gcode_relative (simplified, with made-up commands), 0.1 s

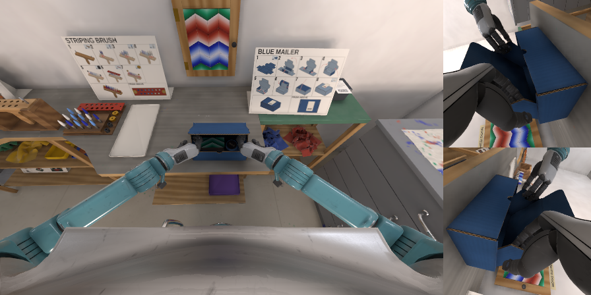R 454 -101 108, 89 2 -46, 9 98 20, 25, tips 14 21 124, 17 60 124, 3 62 125. L 450 118 108, 89 1 -46, -12 97 -20, 24, tips 15 -20 124, 17 -59 124, 3 -60 125. Base. Head 0 57. Camera 115 0 583, 54 0 -84, 0 -100 0

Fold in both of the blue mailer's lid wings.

T1 G91 G1 X-7.0 Y-7.7 Z4.2 A0.0 B0.0 C0.0 S62.6
T1 M100 (thumb) 0.3 -5.3 -0.1
T1 M100 (index) 0.8 5.6 0.0
T1 M100 (middle) 0.3 6.9 -0.3
T2 G91 G1 X-7.7 Y7.8 Z4.7 A0.0 B0.0 C0.0 S62.7
T2 M100 (thumb) -0.2 5.7 -0.1
T2 M100 (index) 0.8 -5.4 0.4
T2 M100 (middle) 0.2 -4.3 0.3
